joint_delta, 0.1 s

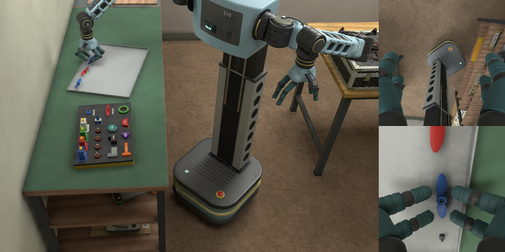R joints 81 92 -118 76 -79 54 -141, 312 -621 862, 0 0 -100, 53 -85 0, 21, tips 19 -19 109, 19 18 109, -19 18 109, -19 -18 109. L joints 98 118 -68 135 -71 113 -17, 234 421 1174, 0 0 -100, 80 -60 0, 112, tips 19 66 131, 19 -66 131, -19 -66 131, -19 66 131. Torso joints 785. Base. Camera 1289 816 2046, -56 -45 -70, -65 76 3

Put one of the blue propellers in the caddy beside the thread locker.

R489488492489514483494501t500500500i500501500m500500500r500500500
